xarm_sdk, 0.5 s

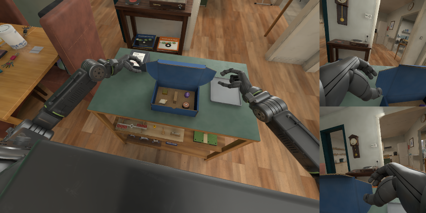R 540 -171 209, 37 78 -51, 90 -16 40, 26, tips 13 20 105, 20 59 105, 5 59 105, -8 34 55, -17 33 50. L 550 198 192, 21 -77 -60, -98 -19 -10, 28, tips 12 -19 104, 20 -59 105, 6 -60 105, -9 -33 56, -18 -33 50. Base. Camera 118 13 629, 49 10 -87, 20 -98 0
right.set_servo_cartesian([539.6, -170.8, 209.3, 141.7, -49.9, 110.8])
right.set_gripper_position(279)
right.move_thumb(12.6, 19.9, 104.6)
right.move_index(20.1, 58.6, 105.2)
right.move_middle(4.8, 59.3, 104.8)
right.move_ring(-8.2, 34.0, 55.5)
right.move_little(-17.5, 33.1, 50.1)
left.set_servo_cartesian([550.4, 197.9, 191.5, -170.3, -52.7, -86.9])
left.set_gripper_position(297)
left.move_thumb(12.0, -19.0, 104.3)
left.move_index(19.9, -59.4, 105.5)
left.move_middle(5.7, -60.1, 105.1)
left.move_ring(-8.8, -33.5, 55.8)
left.move_little(-18.1, -33.0, 49.7)
base.move(0.0, 0.0, 0.0)

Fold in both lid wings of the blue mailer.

right.set_servo_cartesian([572.2, -195.5, 203.4, 178.5, -55.8, 85.9])
right.set_gripper_position(281)
right.move_thumb(12.5, 20.1, 104.5)
right.move_index(20.3, 58.8, 105.3)
right.move_ring(-8.2, 33.4, 55.6)
right.move_little(-17.3, 33.1, 50.3)
left.set_servo_cartesian([589.7, 201.5, 206.4, -179.9, -55.9, -84.8])
left.set_gripper_position(298)
left.move_thumb(12.1, -19.1, 104.3)
left.move_index(19.9, -59.8, 105.6)
left.move_middle(5.6, -59.7, 104.4)
left.move_little(-17.4, -33.1, 49.0)
